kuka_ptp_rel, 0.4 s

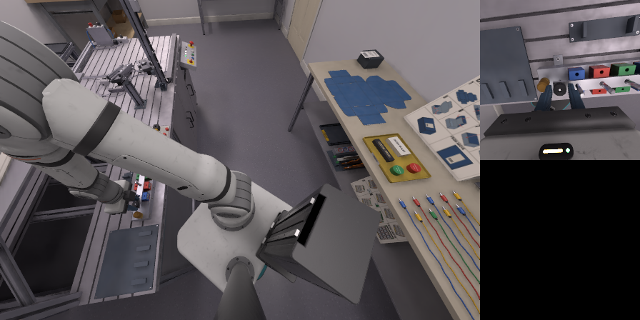R joints -31 28 129 1 23 169, 405 209 77, 0 1 -100, 67 -74 0, 31. Torso joints 517. Base. Camera -39 96 734, 28 -40 -87, -82 -57 0

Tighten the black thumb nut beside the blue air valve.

PTP_REL {A1 -0.24, A2 0.02, A3 -0.01, A4 -1.10, A5 -0.03, A6 -21.70}
